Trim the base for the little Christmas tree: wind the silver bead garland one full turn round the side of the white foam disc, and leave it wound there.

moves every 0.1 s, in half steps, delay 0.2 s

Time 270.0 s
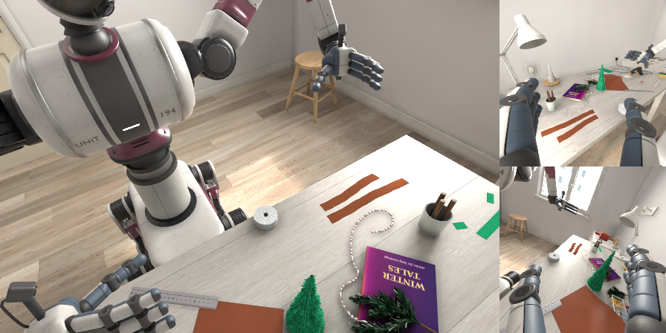C543 R451596293581507559555456429126t500425645i523574647m500574647r477574647e346543281 L553587412494507400401509507126t500576645i523426647m500426647r477426647e520513466

hold
R499492502 L499494502e478506536
R499474502498500499500e484494511 L497478503498500499500e442518595
R498452506496500498500e479486517 L496460505496500498500e421528632
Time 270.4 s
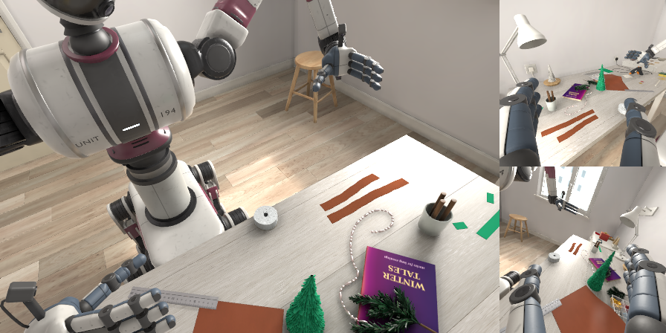C543 R451596293581507559555456429126t500425645i523574647m500574647r477574647e346542281 L553587412494507400401509507126t500576645i523426647m500426647r477426647e518513468

R496442505e482476523 L498448506e423534628
R499446502e489470521 L501446503501500498500e437532606
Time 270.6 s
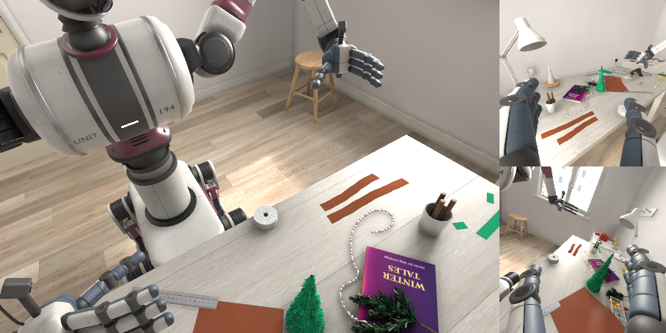C543 R451592293581507559555455430126t500425645i523574647m500574647r477574647e344542282 L553584412494506400401509507126t500576645i523426647m500426647r477426647e514514475

R501456498500500500500e496472520 L503452499e454526580
R501460498e501472518 L501456498e471520562
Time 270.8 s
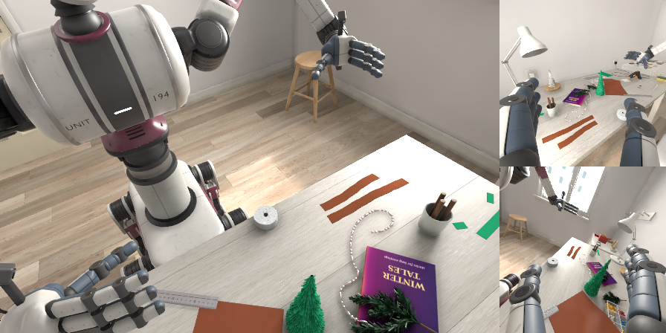C543 R450584293581507559555455430126t500425645i523574647m500574647r477574647e342537285 L553577413494505400401510507126t500576645i523426647m500426647r477426647e503520494

R501464498e504472517 L501460498502500501500e480516550
R501466498502502501500e503474514 L501462498e483518545
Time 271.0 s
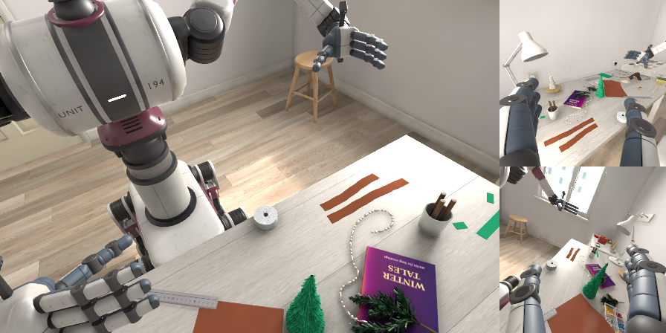C543 R450579293580507559555454430126t500425645i523574647m500574647r477574647e342534287 L553572413494505400401511507126t500576645i523426647m500426647r477426647e500522501

R501470498e503478514 L502466496502500501500e484522541
R501482498502500501500e506484511 L502476496504500502500e491524535
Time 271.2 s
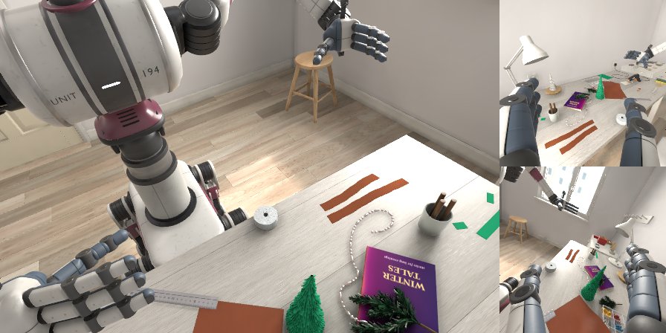C543 R451576293581507559555454430126t500425645i523574647m500574647r477574647e342532288 L553569413494506400401510507126t500576645i523426647m500426647r477426647e499523503

R503496497e507498505 Le494526524
R503504499502500501500 L501500498
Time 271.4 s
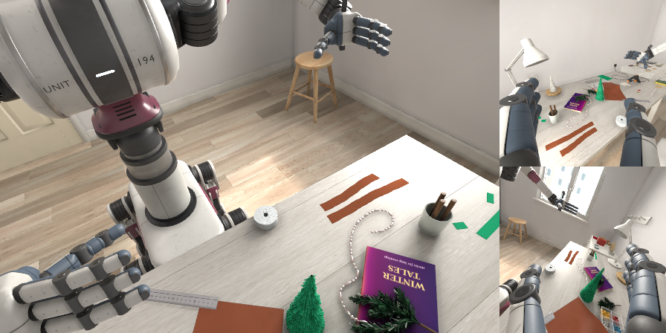C543 R451573293581507559555455430126t500425645i523574647m500574647r477574647e343529290 L553565412494507400401509507126t500576645i523426647m500426647r477426647e497527510

hold
hold
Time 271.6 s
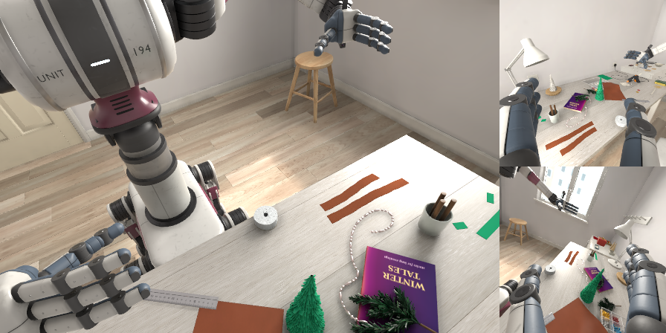C543 R451574293580507559555456429126t500425645i523574647m500574647r477574647e343530290 L553565412494507400401509507126t500576645i523426647m500426647r477426647e497529511

hold
hold
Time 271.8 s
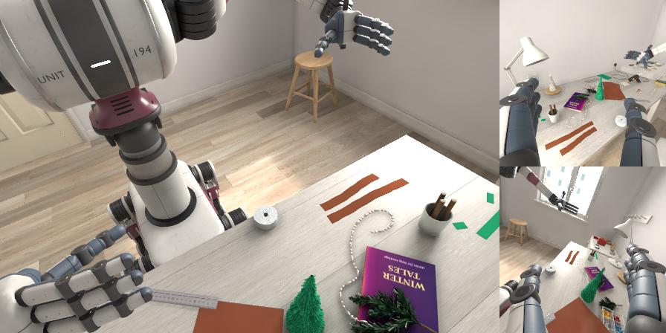C543 R451574293581507559555456429126t500425645i523574647m500574647r477574647e343530290 L553565412494507400401509507126t500576645i523426647m500426647r477426647e497529511

Ri500505498r500505498
Ri500514493r500514493
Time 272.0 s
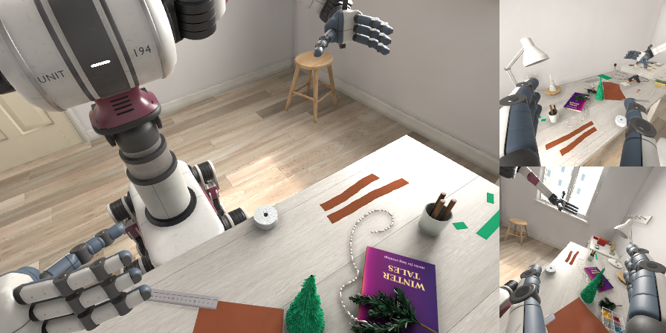C543 R451574293581507559555456429126t500425645i523574647m500574647r477574647e343530290 L553565412494507400401509507126t500576645i523426647m500426647r477426647e497529511

Ri500523487r500523487
hold
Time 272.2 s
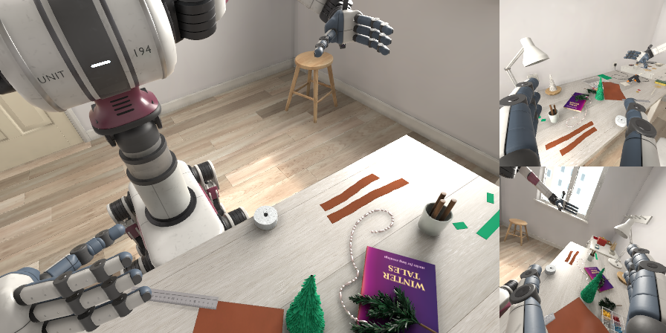C543 R451574293581507559555456429126t500425645i523576646m500574647r477576646e343530290 L553565412494507400401509507126t500576645i523426647m500426647r477426647e497529511

Ri500513491r500513491
Ri500510492r500510492 L500500500
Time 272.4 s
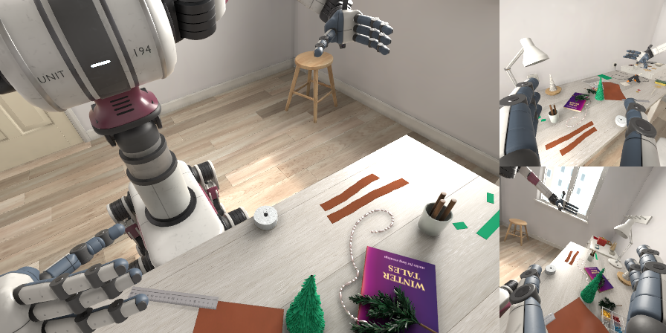C543 R451574293581507559555456429126t500425645i523593637m500574647r477593637e343530290 L553565412494507400401509507126t500576645i523426647m500426647r477426647e497529511

hold
hold
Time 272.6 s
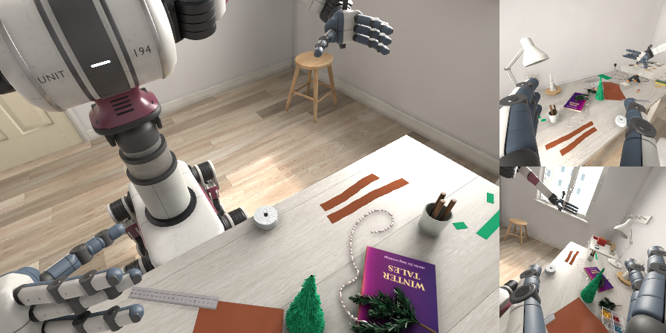C543 R451574293581507559555456429126t500424645i523598633m500574647r477598633e343530290 L553565412494507400401509507126t500576645i523426647m500426647r477426647e497529511

hold
Re487518501
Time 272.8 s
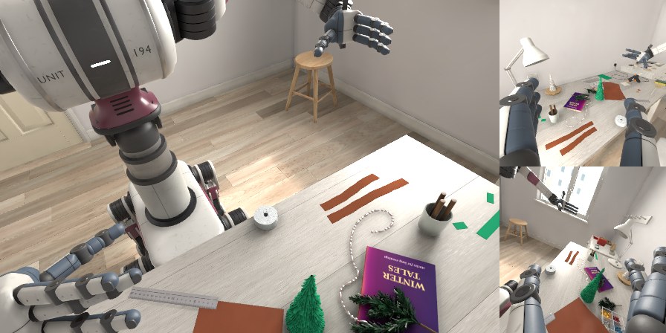C543 R451574293581507559555456429126t500424645i523602629m500574647r477602629e343530290 L553565412494507400401509507126t500576645i523426647m500426647r477426647e497529511

Re476538500
Re473546501
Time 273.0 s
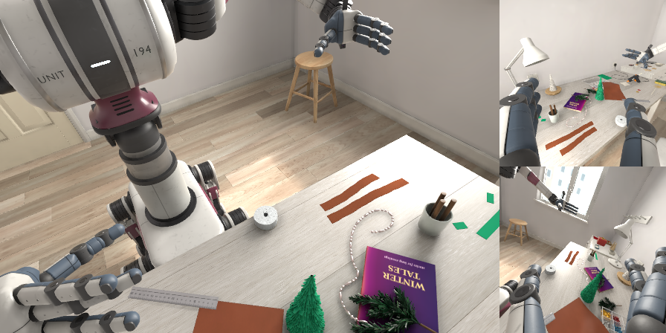C543 R451573293580507559555456429126t500424645i523603629m500574647r477603629e342531290 L553565412494507400401509507126t500576645i523426647m500426647r477426647e497529511

Re478546501
Re480546502
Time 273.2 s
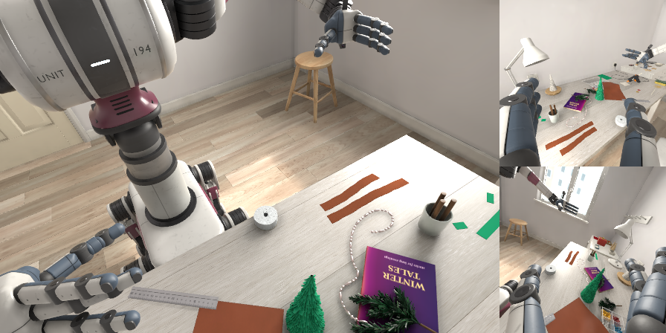C543 R451574293581507559555456429126t500424645i523603629m500574647r477603629e341534290 L553565412494507400401509507126t500576645i523426647m500426647r477426647e497529511

Re481546505
R502506505501504503500t500508500m500492500e482538505
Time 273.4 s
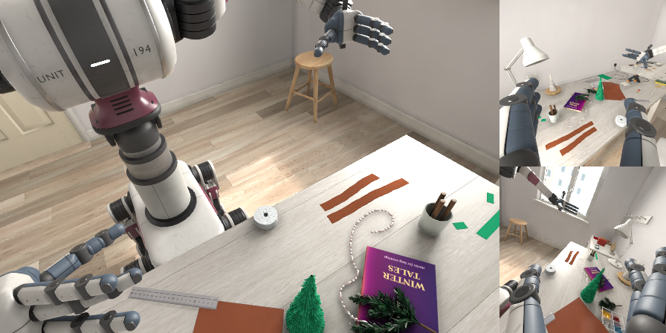C543 R451574293581507559555456429126t500424645i523603629m500574647r477603629e337541290 L553565412494507400401509507126t500576645i523426647m500426647r477426647e497529511

R508518517503512503500t500512500m500488500
R516530533506518507500t500511500m500489500
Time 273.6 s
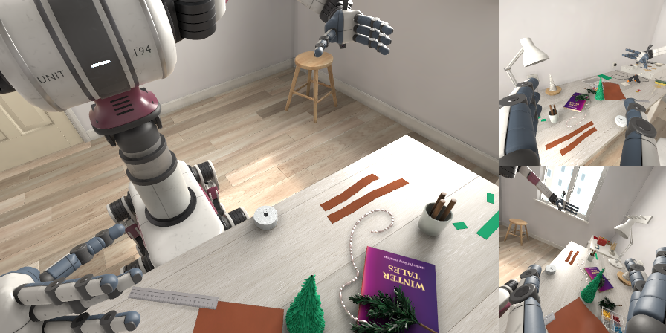C543 R451574293581507558555457429126t500426645i523603629m500572647r477603629e335545291 L553565412494507400401509507126t500576645i523426647m500426647r477426647e497529511

R521538546507526509500t500509499m500490499
R524544556509532510500t500508499m500489499
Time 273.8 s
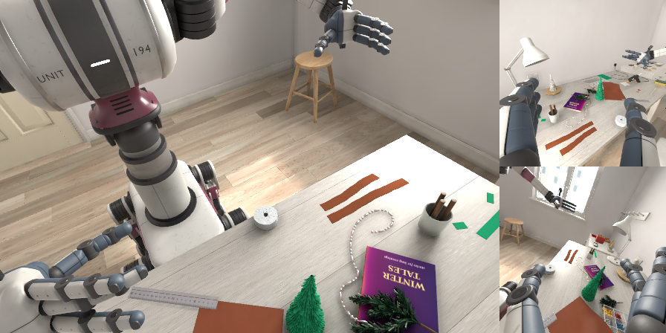C543 R453577296585508553551459424111t500434646i523603629m500563647r477603629e333547292 L553565412494507400401509507126t500576645i523426647m500426647r477426647e497529511

R524546560509534510500m500489500
R525548559508532512500t500506500m500488500
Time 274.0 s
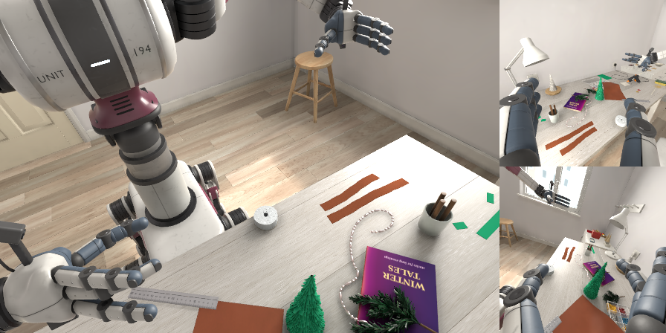C543 R456582302590510543543463418101t500439645i523603629m500557647r477603629e330549293 L553565412494507400401509507126t500576645i523426647m500426647r477426647e497529511

R527548559508532512500t500507500m500487496
R526548561508532512500t500508500m500488493
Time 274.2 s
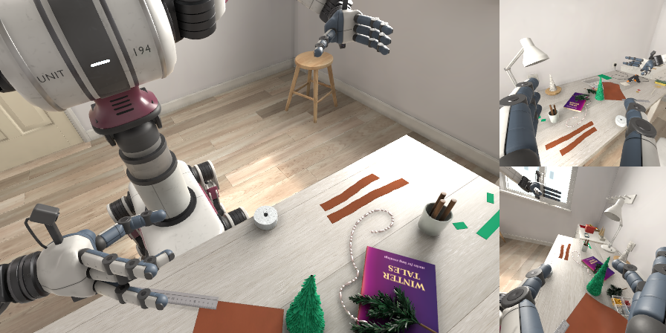C543 R459587308594512532535468412091t500442645i523603629m500550647r477603629e329554294 L553565412494507400401509507126t500576645i523426647m500426647r477426647e497529511

R526548561508534512500t500509500m500487486
R527548559508534512500t500509499m500488487e515626541
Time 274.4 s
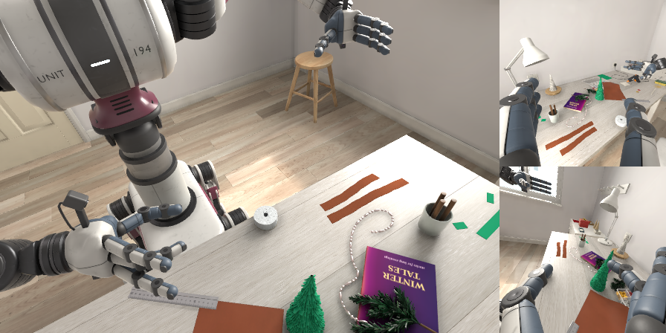C543 R461592314596516522526472407078t500446645i523603629m500541643r477603629e328564296 L553565412494507400401509507126t500576645i523426647m500426647r477426647e497529511

R527548558508534512500t500509497m500489491e529622549
R526544555508534512500t500509493m500490496e540616554
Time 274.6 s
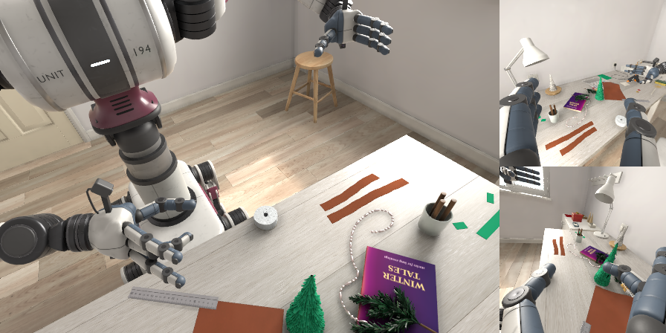C543 R464597321597520511515476404065t500450645i523603629m500533634r477603629e330577300 L553565412494507400401509507126t500576645i523426647m500426647r477426647e497529511

R525542554508534512500t500509490m500494499e550608561
R523542552508534512500t500513486m500495500
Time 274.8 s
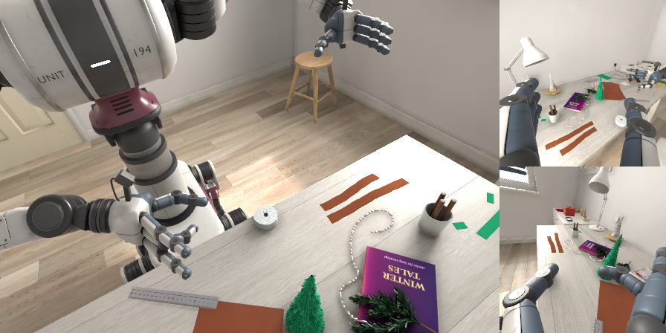C543 R467602326597524499505479402054t500456643i523603629m500527631r477603629e334589306 L553565412494507400401509507126t500576645i523426647m500426647r477426647e497529511

R524540550508534512500t500511489m500495500
R524538550508534512500t500509493m500495500
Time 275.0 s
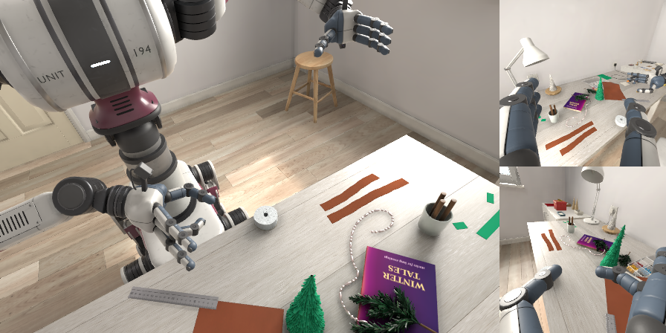C543 R470607332595529488493482402044t500463636i523603629m500524631r477603629e340600313 L553565412494507400401509507126t500576645i523426647m500426647r477426647e497529511

R524538550508534512500t500507498
R524540550508534512500t500506500e572570590
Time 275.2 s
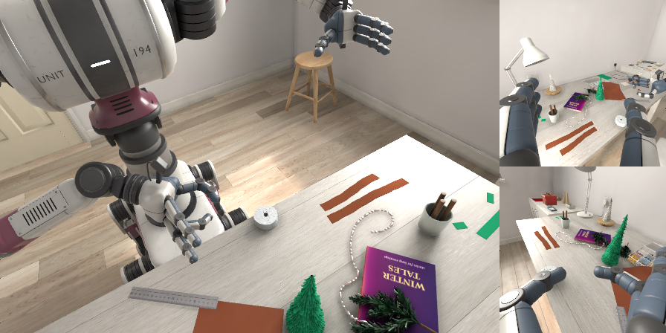C543 R472611337592533478482484403034t500470629i523603629m500521631r477603629e347608320 L553565412494507400401509507126t500576645i523426647m500426647r477426647e497529511

R524540550508534512500t500508501e572560596
R524538550508534512500t500504499i500499501m500496498r500499501e572548596
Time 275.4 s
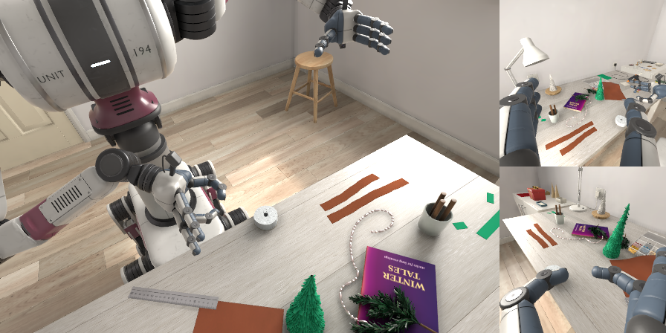C543 R475615342587538468471486405029t500473628i523603629m500520631r477603629e354616329 L553565412494507400401509507126t500576645i523426647m500426647r477426647e497529511

R525536548508534512500t500502500i500500501m500499500r500500501e572536596
R525538548508534512500t500501499i500499501m500496499r500499501
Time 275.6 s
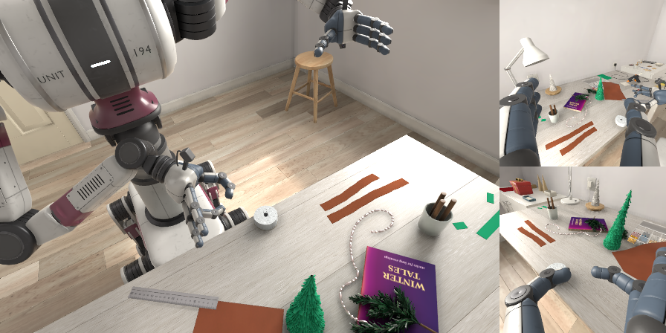C543 R477619347580542458460488409025t500476629i523603629m500519630r477603629e362621339 L553565412494507400401509507126t500576645i523426647m500426647r477426647e497529511

R524538550508534512500t500505498i500496503m500492496r500496503
R525538548508532512500t500501500i500499500m500499500r500499500
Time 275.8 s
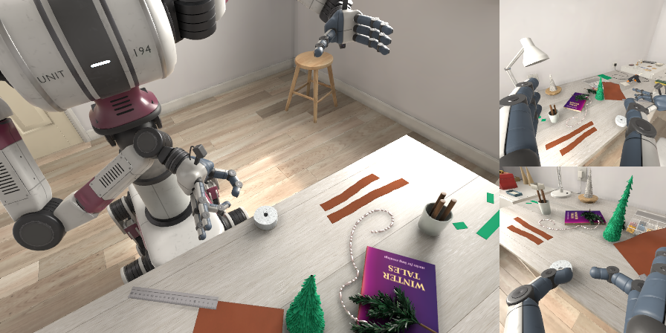C543 R480624352573547450449489415023t500477629i523603629m500518630r477603629e369624350 L553565412494507400401509507126t500576645i523426647m500426647r477426647e497529511

R524536545506530511500t500502501i500503497m500504502r500503497
R520530539507526509500i500507494m500506503r500507494
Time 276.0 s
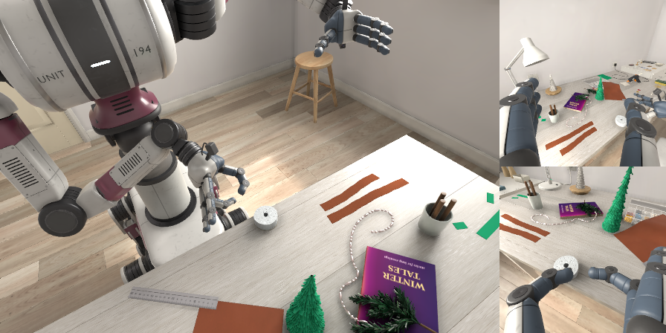C543 R482628357564552443439488421016t500479628i523598634m500513628r477598633e377625359 L553565412494507400401509507126t500576645i523426647m500426647r477426647e497529511

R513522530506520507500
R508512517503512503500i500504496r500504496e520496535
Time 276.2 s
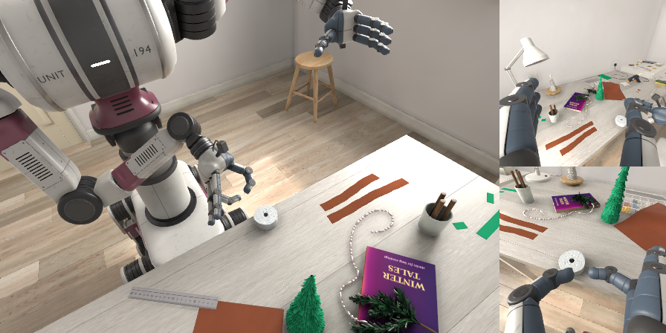C543 R484631361556555438432488428021t500479629i523599632m500517630r477599632e382624366 L553565412494507400401509507126t500576645i523426647m500426647r477426647e497529511

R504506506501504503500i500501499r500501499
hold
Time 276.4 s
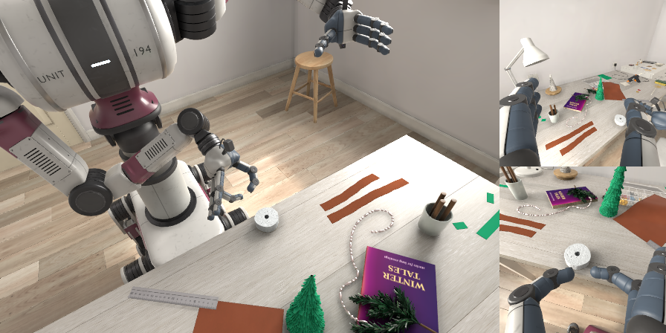C543 R485633363552557436429488431022t500479629i523603629m500519631r477603629e385624370 L553565412494507400401509507126t500576645i523426647m500426647r477426647e497529511

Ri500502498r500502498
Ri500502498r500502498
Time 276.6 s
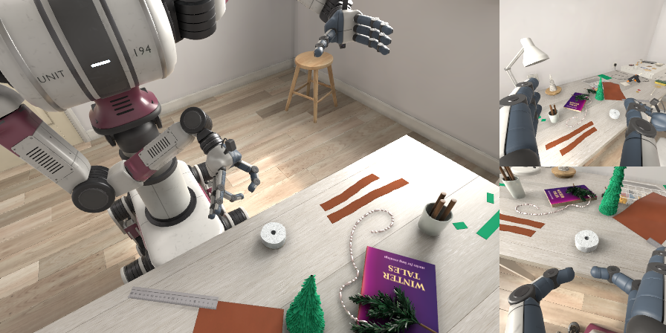C543 R485633363552557436429487431022t500479629i523601630m500519631r477601630e385624371 L553565412494507400401509507126t500576645i523426647m500426647r477426647e497529511

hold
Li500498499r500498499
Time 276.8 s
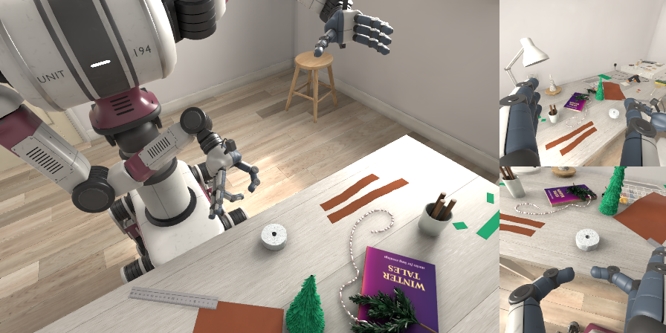C543 R485633363552557436429487431022t500479629i523601630m500519631r477601630e385624371 L553565412494507400401509507126t500576645i523426647m500426647r477426647e497529511

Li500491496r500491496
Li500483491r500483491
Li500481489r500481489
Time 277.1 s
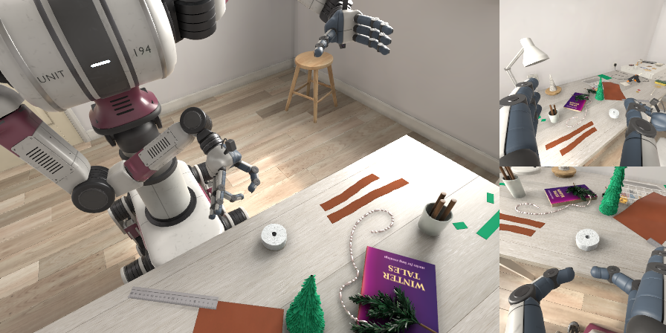C543 R485633363552557436429487431022t500479629i523601631m500519631r477601631e385624371 L553565412494507400401509507126t500576645i523424646m500426647r477424646e497529511

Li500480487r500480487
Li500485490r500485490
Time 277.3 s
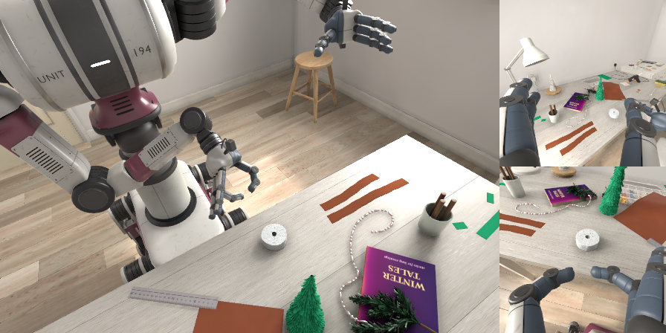C543 R485633363552557436429487431022t500479629i523601631m500519631r477601631e385624371 L553565412494507400401509507126t500576645i523412640m500426647r477412640e497529511

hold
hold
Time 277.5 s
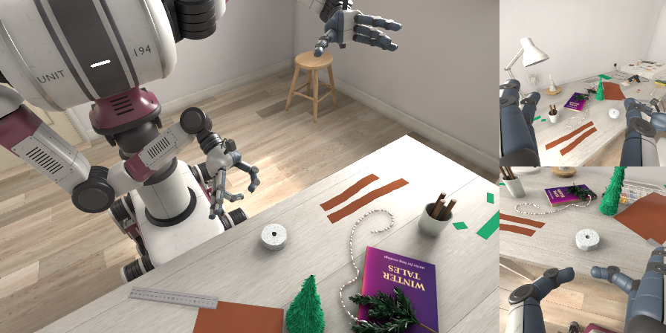C543 R485633363552557436429487431022t500479629i523601631m500519631r477601631e385624370 L553565412494507400401509507126t500576645i523400632m500426647r477400632e497529511

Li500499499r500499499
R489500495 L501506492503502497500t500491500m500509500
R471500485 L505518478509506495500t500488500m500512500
